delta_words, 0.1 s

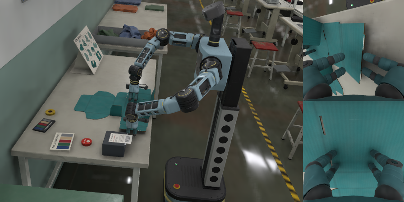R -37 1011 1806, -1 100 0, -5 0 -100, 76, tips 18 -46 131, 19 46 131, -19 46 131, -19 -45 131. L -23 1002 1481, 3 84 55, -5 55 -84, 34, tips 19 26 110, 19 -24 109, -19 -25 110, -19 26 111. Base. Camera 1807, 4 48 87, 100 -8 0

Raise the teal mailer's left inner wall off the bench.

R down 13 away 1 tipaway 0 close 15t500502500i500495500m500504500r500505501 L left 1 down 13 away 15 tipaway 0 open 1t500500500i500499500m500499501r500500500 B500500500
